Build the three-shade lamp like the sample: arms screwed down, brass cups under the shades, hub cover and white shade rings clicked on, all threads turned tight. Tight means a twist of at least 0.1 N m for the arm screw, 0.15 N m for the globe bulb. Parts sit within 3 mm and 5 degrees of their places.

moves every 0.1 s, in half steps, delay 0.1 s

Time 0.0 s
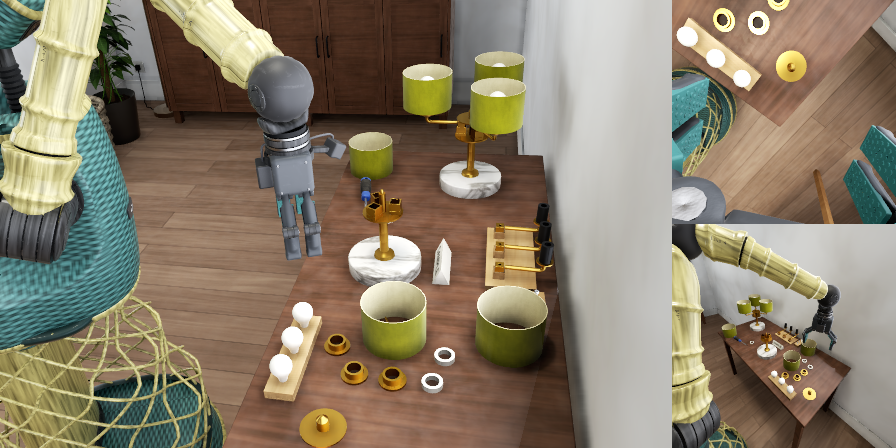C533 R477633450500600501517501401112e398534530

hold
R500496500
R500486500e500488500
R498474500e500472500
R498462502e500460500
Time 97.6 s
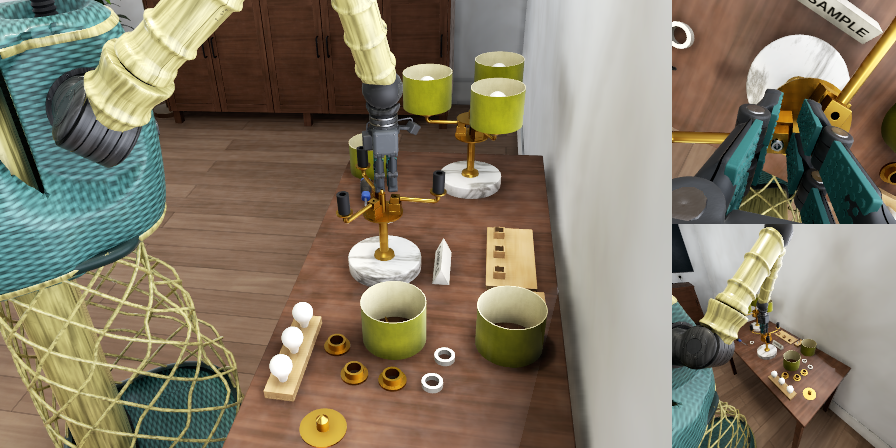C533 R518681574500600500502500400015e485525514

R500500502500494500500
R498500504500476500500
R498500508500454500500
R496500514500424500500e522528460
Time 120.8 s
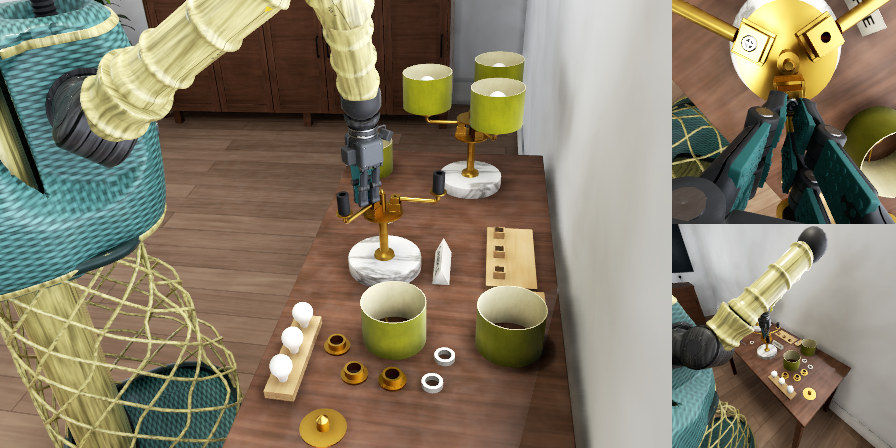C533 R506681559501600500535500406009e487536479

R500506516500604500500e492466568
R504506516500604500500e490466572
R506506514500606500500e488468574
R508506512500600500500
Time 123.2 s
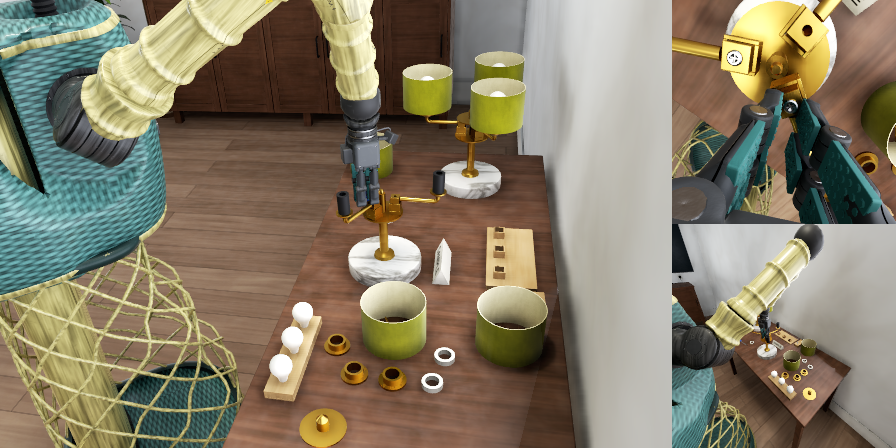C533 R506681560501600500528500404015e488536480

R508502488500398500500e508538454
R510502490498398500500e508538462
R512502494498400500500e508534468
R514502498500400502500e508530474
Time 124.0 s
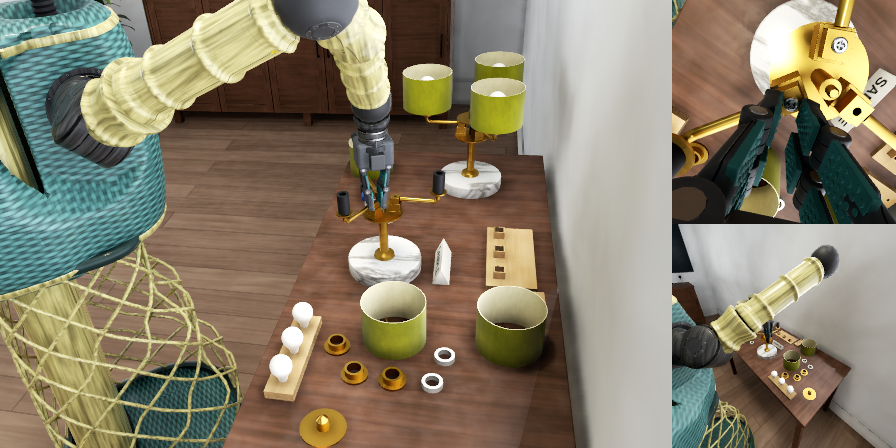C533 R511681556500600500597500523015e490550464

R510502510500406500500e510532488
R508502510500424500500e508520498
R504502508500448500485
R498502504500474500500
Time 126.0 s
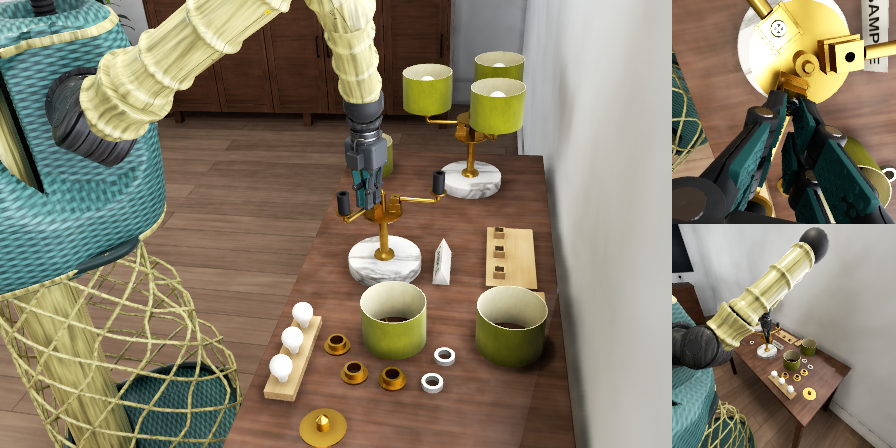C533 R507682558500600500570500429009e488536478

R494500516498606500500e488460568
R498500518500608500500e486460574
R502500518500610500500e482458582
R506500516498610500500e480460588
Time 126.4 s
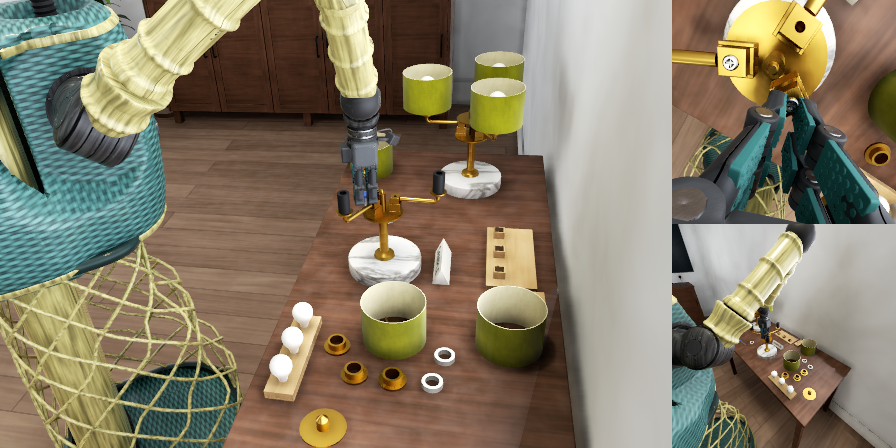C533 R505682561500600500498500400009e485528492

R508500514498610498500e478464588
R510500512498600498500
R510500508498576498500
R508500504500550498500
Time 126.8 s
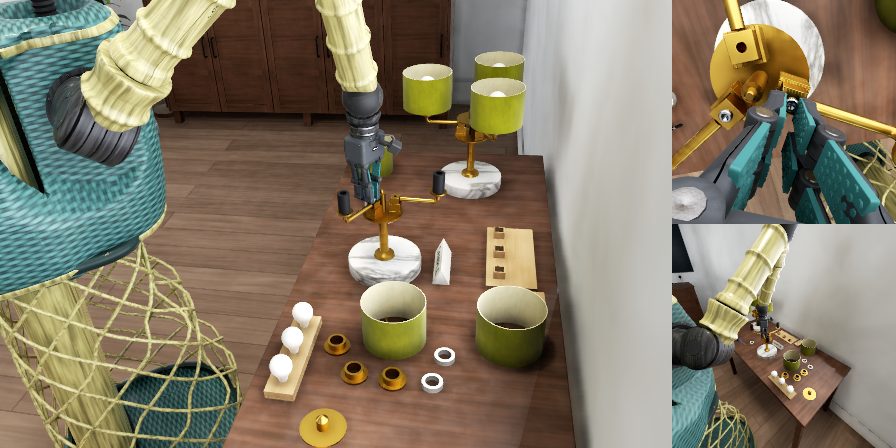C533 R507682565500600500427500431009e481521509

R504500500500524500500
hold
hold
R500500498498498500510
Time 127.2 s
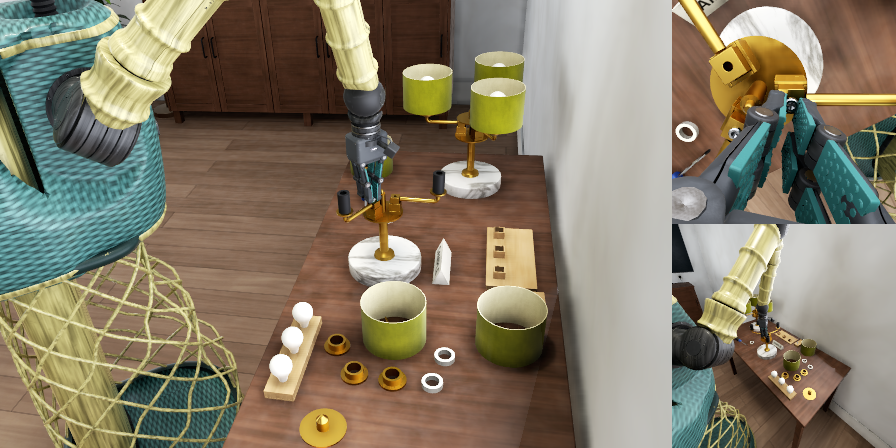C533 R508682565500600500413500450009e479519515

R500500498498498500506
hold
hold
R500502500500492500500e506506486
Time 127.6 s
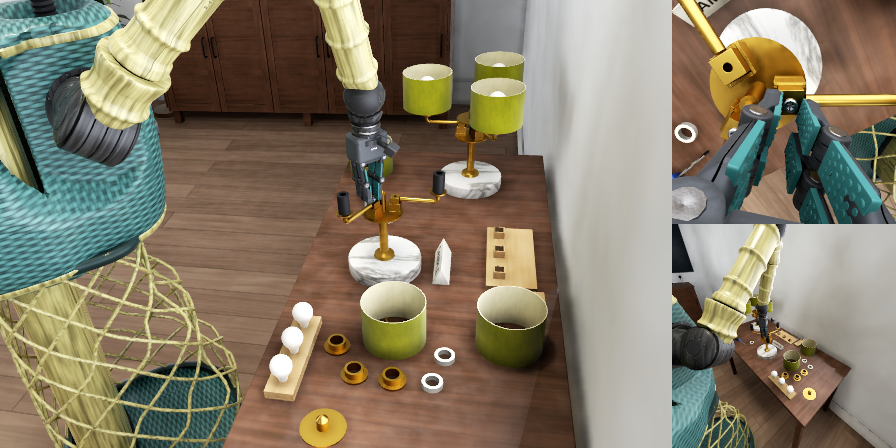C533 R508682565500600499414500450015e479518515

R496502498500474500500
R492502496502450500500
R488502492500418502500e520524434
R488502488500398502500e526536414
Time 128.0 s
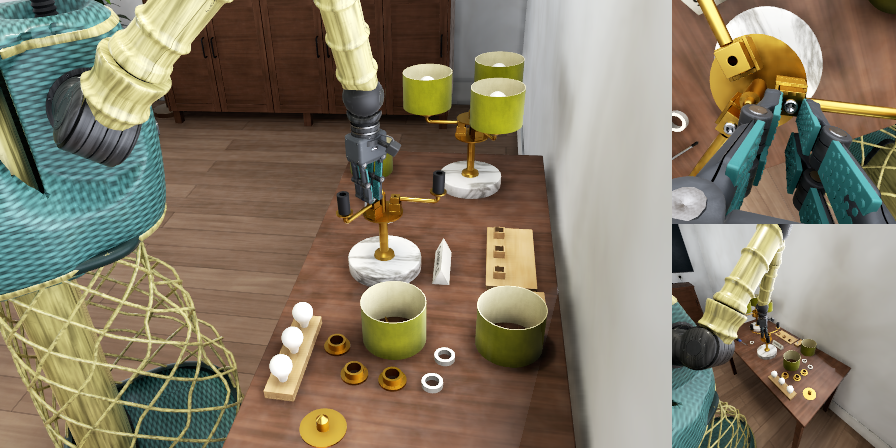C533 R507682564501600500424500434016e480520511

R492502484500390502500e526540408
R496502482500388502500e524544410
R498502484500388502500e520548414
R500502484500390502500e516548420
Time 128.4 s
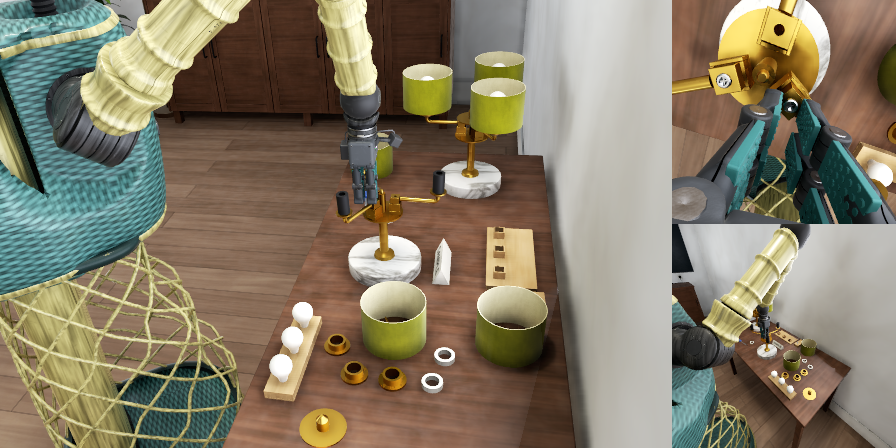C533 R506681561501600500493500400016e485527493

R504502484500394502500e514546430
R506502486500396502500e514544438
R508502490500398500500e512542448
R512502492500398500500e510538456
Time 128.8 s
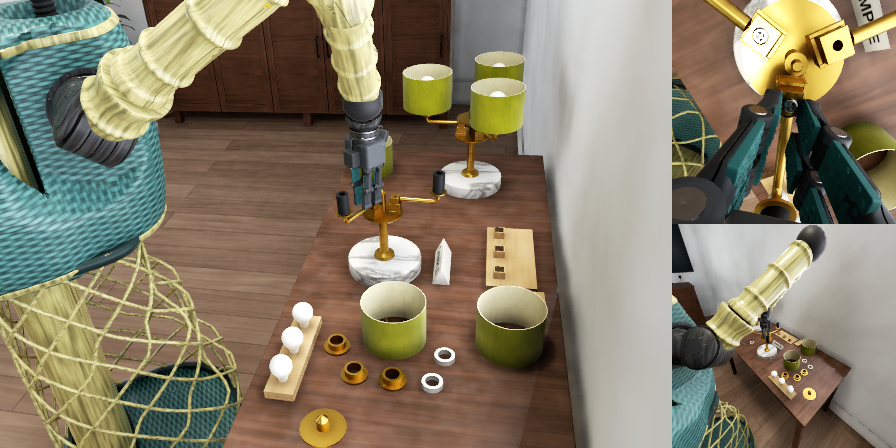C533 R507681558500600500567500426016e487537477

R514502496500398500500e508538462
R514502498500400500500e508536468
R516502502500400500500e510534474
R516500504500400500500e510530480
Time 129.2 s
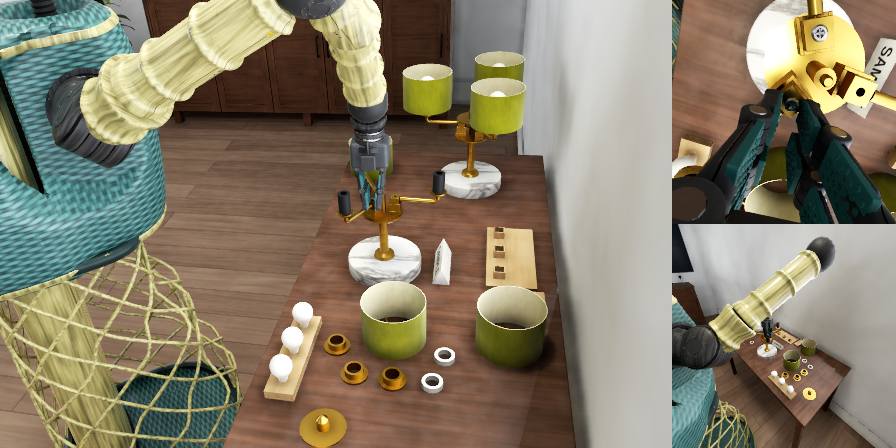C533 R510682556500600500600500492016e489545468

R514502506500400500500e510530486
R512502508500398500500e510528490
R510502510500408500500e510524494
R506502510500430500500e508518498
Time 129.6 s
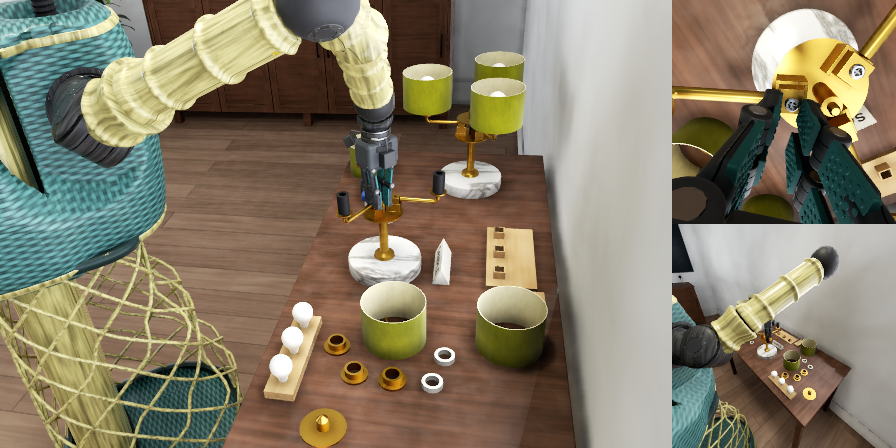C533 R513681557500600500578500562016e491551464

R502502508500458500484e504508500
R498502504500482500500e502504502
hold
hold
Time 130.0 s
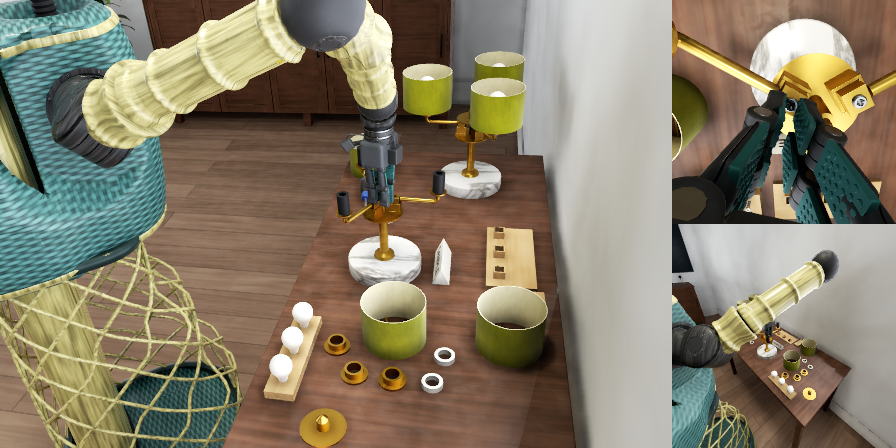C533 R514681558500600500552500586010e492553463

R496502498498512500500
R496502496498530500500
R492502494500556500500e496488504
R488502492500582500500e494482506
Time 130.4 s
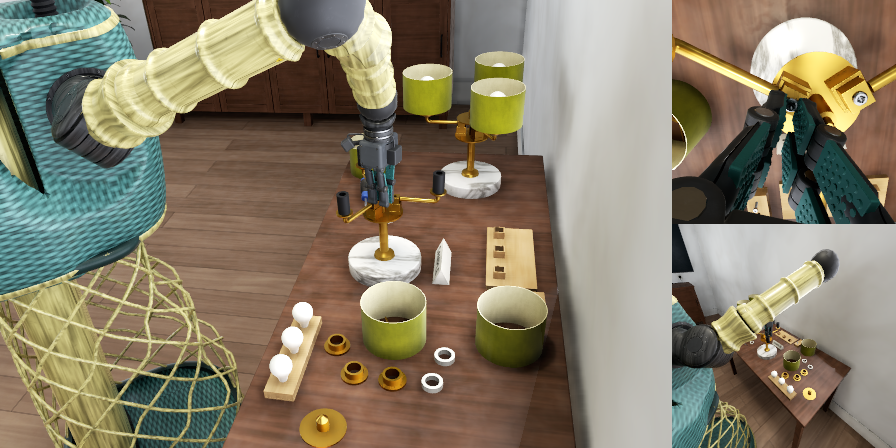C533 R514681558500600500560500580009e492552464

R486500492498598500500e492476512
R484500494498604500500e492472518
R482500498498604500500e492470522
R482500502498602502500e494468530
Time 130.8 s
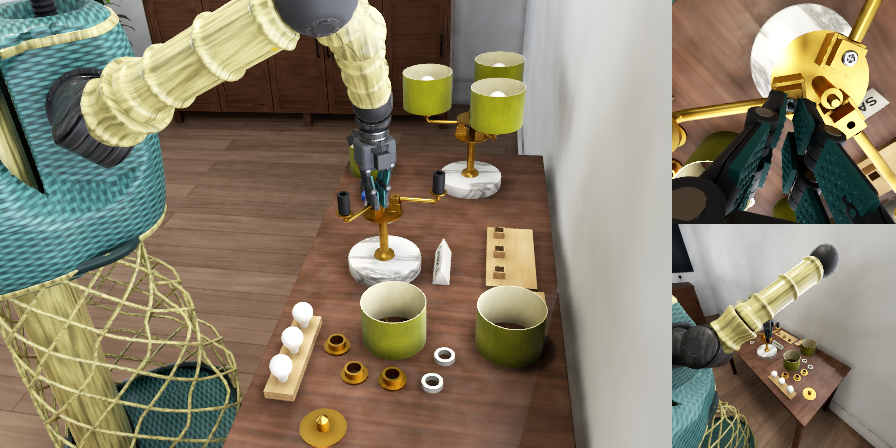C533 R512681556501600500597499526009e490548465

R484500504500600502500e494468534
R484500508500600502500e494466538
R486500510500600502500e494468542
R488500512500602502500e494466546
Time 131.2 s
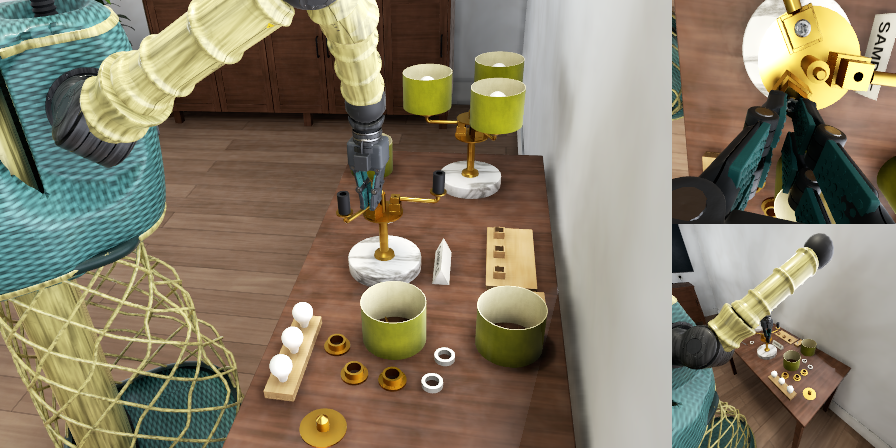C533 R508682557501600500588499453009e488540473

R490500514500604500500e492464554
R492500516500606500500e490462560
R496500518500608500500e488462568
R500500518500610500500e486460576
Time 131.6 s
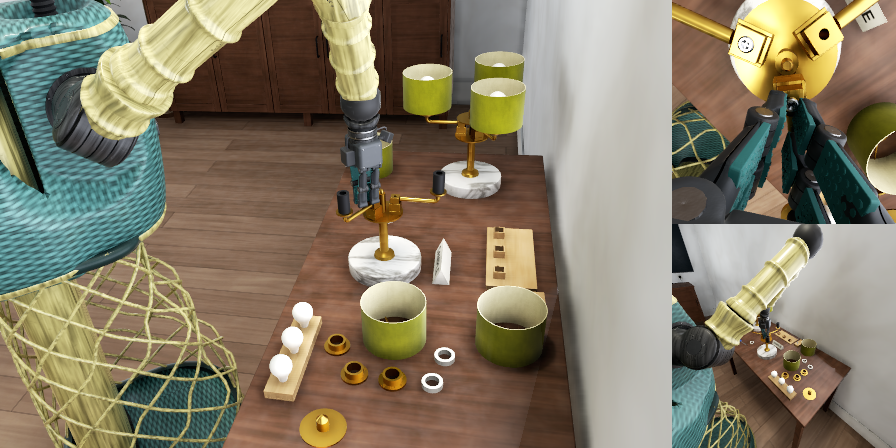C533 R506682560501600500530500405009e487532484

R502500518500610500500e484460580
R506500518500610500500e482462584
R508500516498608500500e478464586
R510500512498590500500e480474572
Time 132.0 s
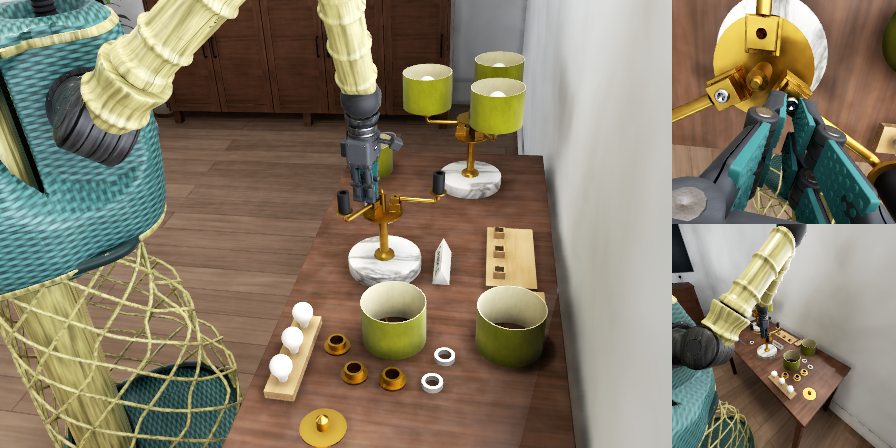C533 R506682563500600500450500413009e483524501

R508500506500566498500e486482552
R504500504500538498500e492488530
hold
R500500500
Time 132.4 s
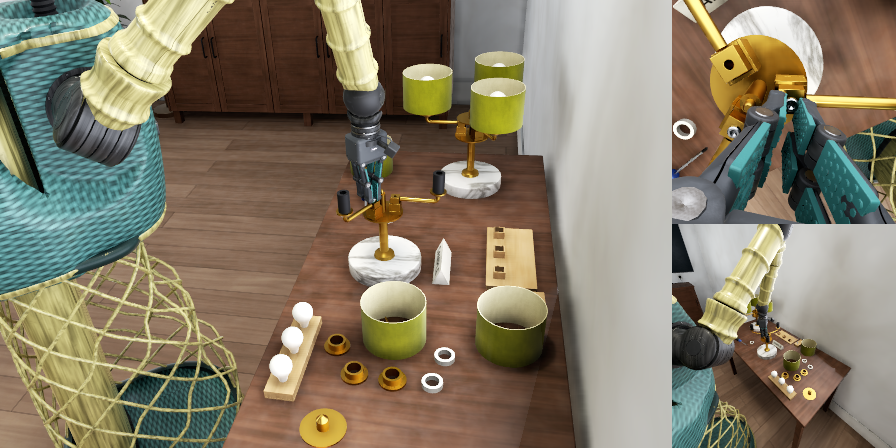C533 R508682565500600500414500449009e480520512

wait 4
R500500498
hold
hold
R500500498500500500510
R500500498500500500506
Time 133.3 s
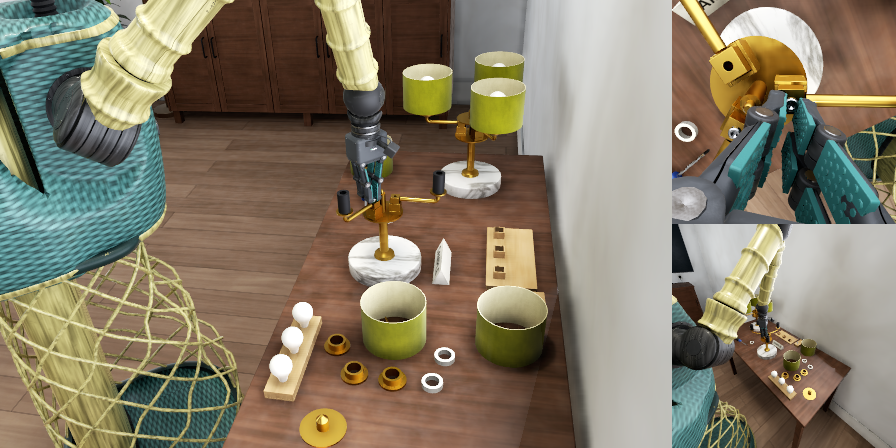C533 R508682565500600500414500449009e480520512

hold
hold
R500502500500494500500
R498502498500478500500
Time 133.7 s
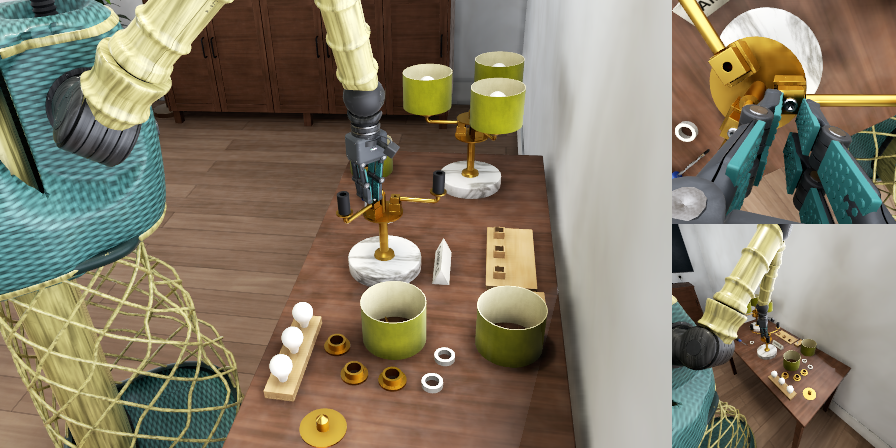C533 R508682565500600500414500449015e480520512

R494502496500454500500
R490502492500422502500e518526440
R488502488500400502500e526538418
R492502484500392502500e526542410
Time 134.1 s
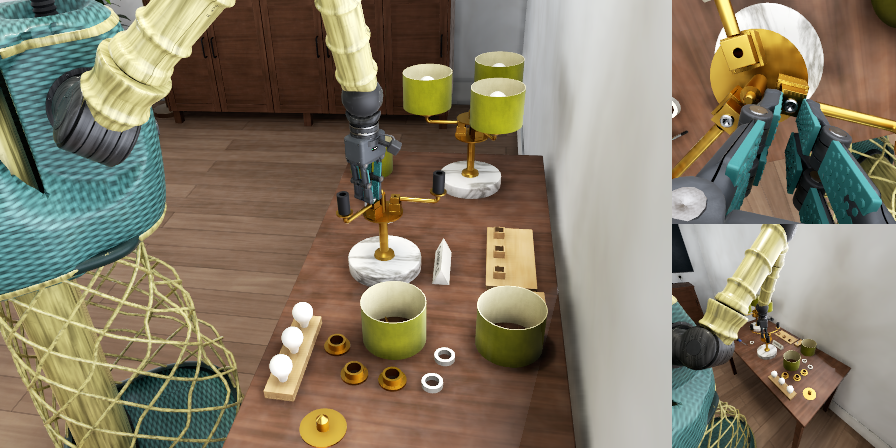C533 R507681564501600500436500423016e482522505

R494502484500390502500e522546414
R498502484500388502500e518548416
R500502484500388502500e516548422
R504502484500392502500e514546430
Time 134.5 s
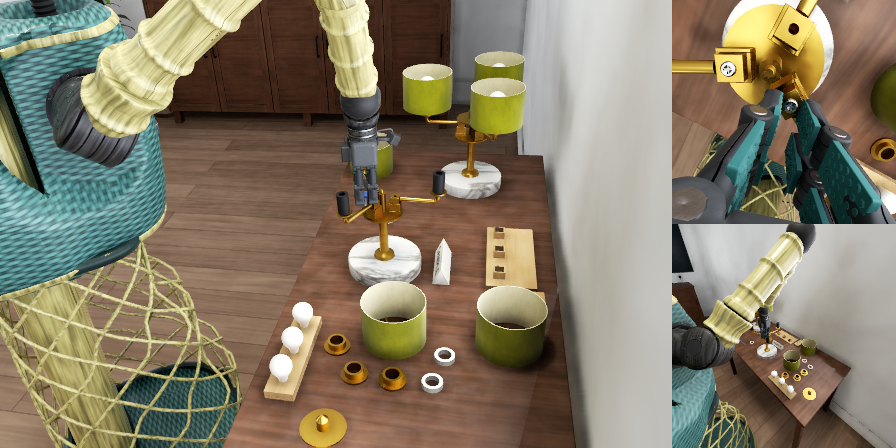C533 R506681560501600500512500401016e486531487

R508502486500396502500e512544440
R508504488500398500500e510540448
R510502492500400500500e510538456
R512502494498400502500e510538464
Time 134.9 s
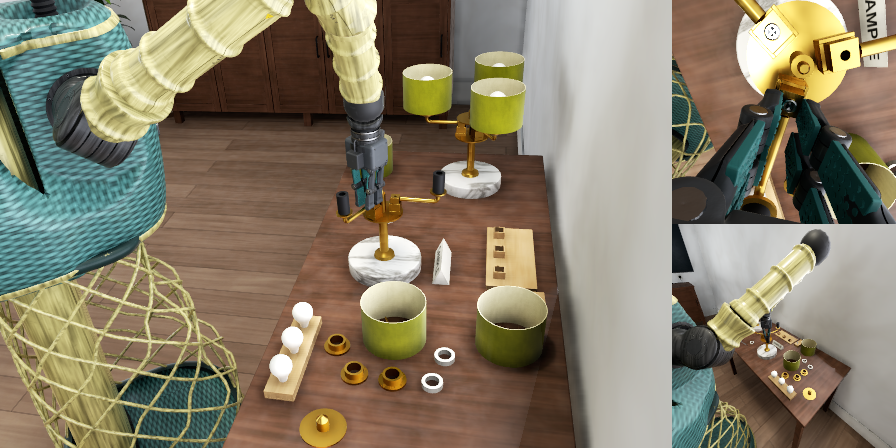C533 R508681557501600500579500438016e488540473

R516502496498400502500e510534472
R516504500500400500500e508532476
R514504504500398500500e510530480
R512502508500398500500e510530486
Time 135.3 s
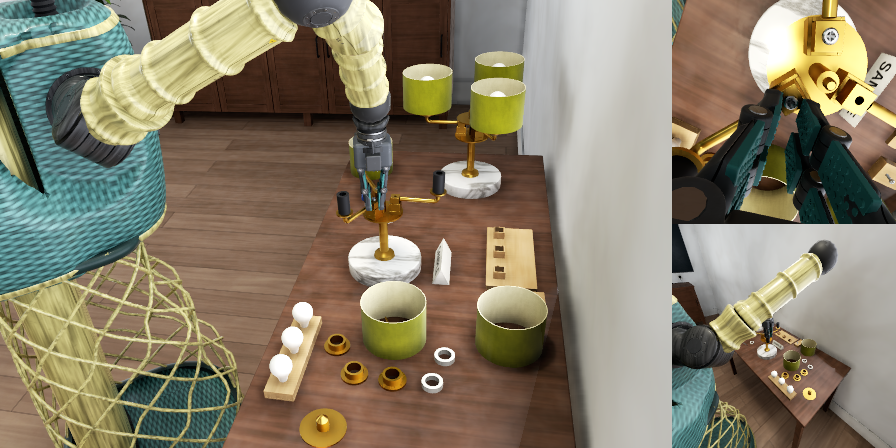C533 R511681556500600500600500508016e490547466

R512504510500398500500e512530492
R512504512500408500500e510524494
R506504510500428502500e508516496
R502502506500454500484e504508500
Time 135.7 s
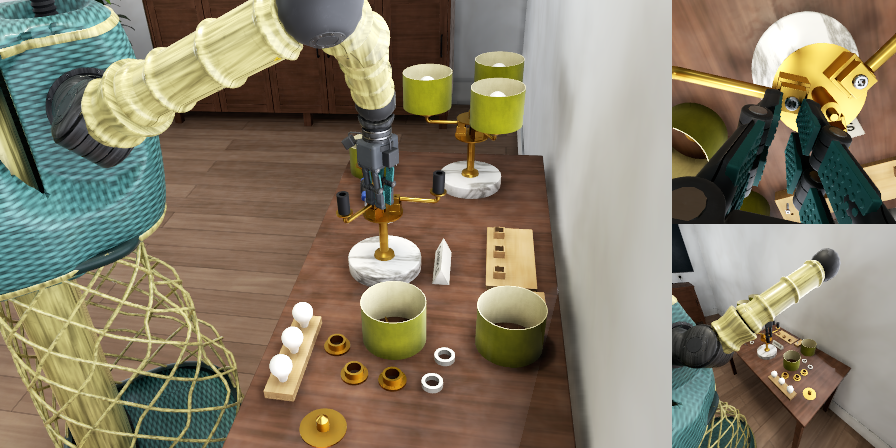C533 R514681557500600500569500573016e492553463

R500502502500478500500
hold
hold
R498502498500510500500
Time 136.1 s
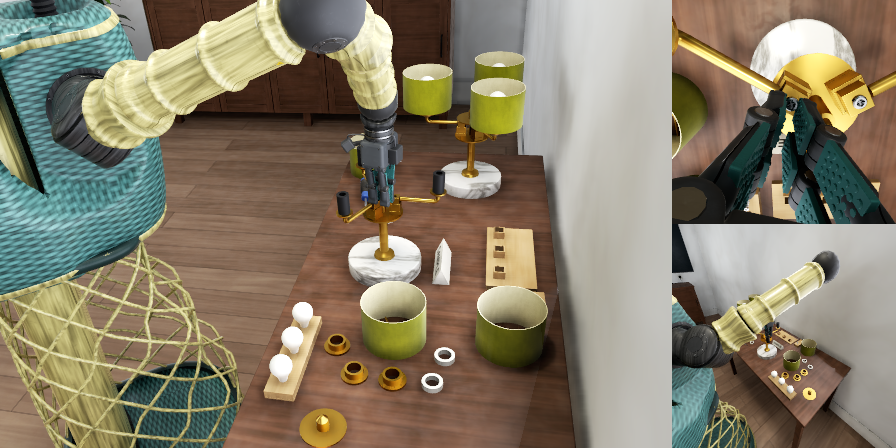C533 R514681558500600500551500586009e492554463

R496502496500528500500
R492502494498554500500e496486504
R488502492498582500500e494482508
R486502492498598500500e494478512
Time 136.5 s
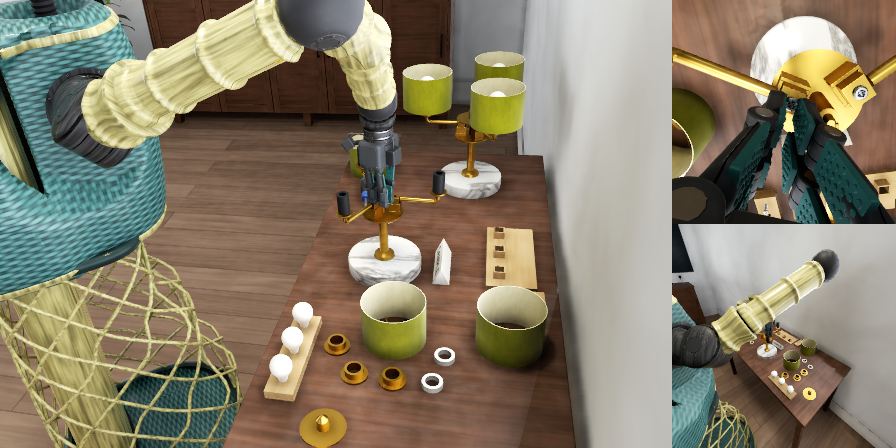C533 R514681557500600500568500574009e491553463

R484502494498602500500e494472518
R484502496498602500500e494470522
R484502500498602502500e494470528
R484502504498602502500e494468534
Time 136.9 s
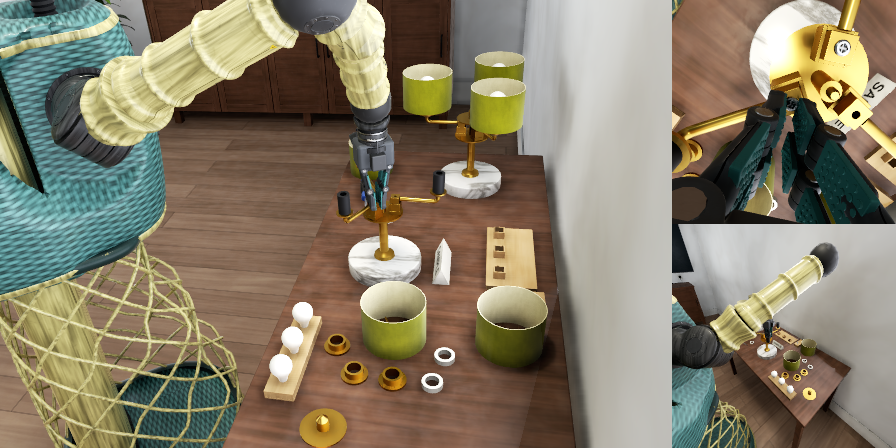C533 R511681556501600500600499509009e490547466

R484502506498602500500e494466538
R486502510500602502500e496466542
R488502512500604502500e496464548
R490502514500606502500e494464554
